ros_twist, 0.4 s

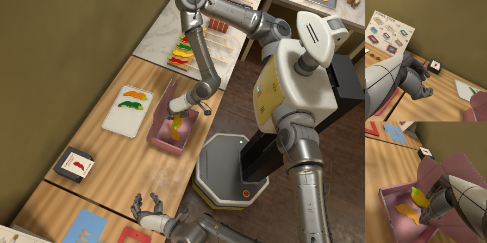R 468 32 157, -4 -10 -99, 97 23 -6, 15, tips 16 28 122, 18 72 123, 7 47 74, -11 45 66. L 571 405 209, 21 -79 -58, -97 -26 0, 30, tips 15 -27 134, 25 -74 136, 6 -73 135, -11 -75 131. Base. Camera 533 597 1145, -8 -48 -87, -99 -3 11

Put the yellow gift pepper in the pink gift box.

right_twist: {linear: {x: 0.004, y: -0.012, z: -0.070}, angular: {x: 0.19, y: -0.09, z: -0.01}}
right_gripper: {position: 0.011}
right_thumb: {thumb_x: 0.000, thumb_y: 0.000, thumb_z: 0.000}
right_index: {index_x: 0.000, index_y: 0.000, index_z: 0.000}
right_middle: {middle_x: 0.000, middle_y: 0.000, middle_z: 0.000}
right_ring: {ring_x: 0.000, ring_y: 0.000, ring_z: 0.000}
left_twist: {linear: {x: -0.001, y: 0.000, z: 0.000}, angular: {x: 0.00, y: 0.00, z: 0.00}}
left_gripper: {position: 0.030}
left_thumb: {thumb_x: 0.000, thumb_y: 0.000, thumb_z: 0.000}
left_index: {index_x: 0.000, index_y: 0.000, index_z: 0.000}
left_middle: {middle_x: 0.000, middle_y: 0.000, middle_z: 0.000}
left_ring: {ring_x: 0.000, ring_y: 0.000, ring_z: 0.000}
cmd_vel: {linear: {x: 0.000, y: 0.000}, angular: {z: 0.000}}
